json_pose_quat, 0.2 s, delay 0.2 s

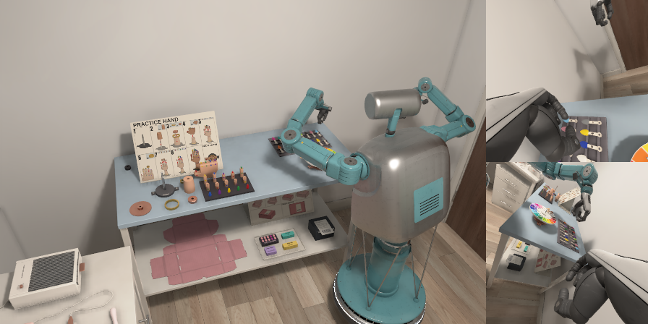R 401 -352 165, 0 0 -100, 67 74 0, 8, tips 17 31 106, 18 63 108, 6 43 74. L 582 -2 165, 0 0 -100, -47 88 0, 7, tips 18 -31 106, 18 -63 108, 6 -44 74. Base. Camera -795 1268 1221, 71 -40 -58, -51 -86 -2
{"right": {"position": [0.401, -0.352, 0.165], "rotation": [0.001, -0.361, -0.933, -0.001], "gripper": 0.008, "thumb": [0.017, 0.031, 0.106], "index": [0.018, 0.063, 0.108], "middle": [0.006, 0.043, 0.074]}, "left": {"position": [0.582, -0.002, 0.165], "rotation": [0.001, 0.241, -0.971, -0.001], "gripper": 0.007, "thumb": [0.018, -0.031, 0.106], "index": [0.018, -0.063, 0.108], "middle": [0.006, -0.044, 0.074]}, "base": [0.000, 0.000, 0.000]}

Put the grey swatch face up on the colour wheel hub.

{"right": {"position": [0.401, -0.351, 0.166], "rotation": [0.001, -0.361, -0.933, 0.000]}, "left": {"rotation": [0.000, 0.241, -0.971, 0.000], "thumb": [0.018, -0.030, 0.107]}, "base": [-0.002, -0.004, -0.067]}
